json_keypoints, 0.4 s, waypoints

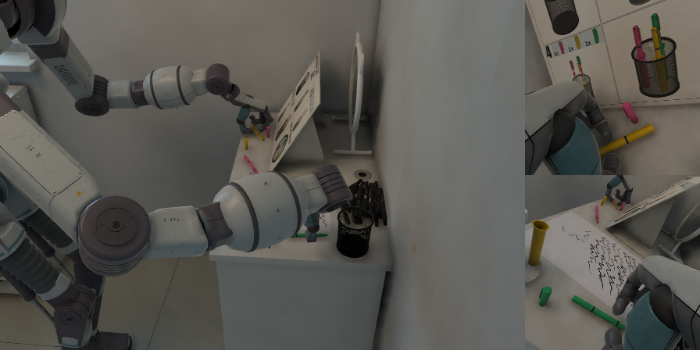R 761 -158 47, -1 0 -100, 6 100 0, 10, tips 24 37 133, 26 80 135, 9 54 93. L 645 450 -1, 4 -10 -99, -92 -39 0, 10, tips 24 -36 133, 26 -80 135, 9 -55 89. Base. Camera 612 -1067 864, 3 82 -57, 100 -5 -2
{"right": {"points": [762.2, -157.7, 166.6, 760.0, -172.7, 46.7, 761.9, -143.2, 46.6], "thumb": [23.9, 37.1, 133.1], "index": [26.2, 80.0, 135.0], "middle": [8.8, 54.3, 93.1]}, "left": {"points": [639.8, 462.3, 118.4, 630.9, 444.3, -0.9, 658.8, 456.0, -0.9], "thumb": [23.9, -36.4, 133.2], "index": [26.0, -79.6, 135.0], "middle": [8.6, -54.5, 88.9]}, "base": [0.0, 0.0, 0.000]}

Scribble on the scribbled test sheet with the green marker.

{"right": {"points": [762.2, -157.7, 166.4, 759.9, -172.7, 46.5, 761.8, -143.2, 46.4], "thumb": [24.2, 36.6, 133.4], "index": [26.1, 79.9, 135.0], "middle": [8.8, 54.3, 93.2]}, "left": {"points": [638.9, 462.1, 119.5, 630.2, 444.2, 0.2, 657.7, 455.7, 0.2], "thumb": [23.7, -36.6, 133.1], "index": [26.5, -79.8, 135.0], "middle": [8.6, -54.7, 92.8]}, "base": [-0.1, 0.0, 0.000]}
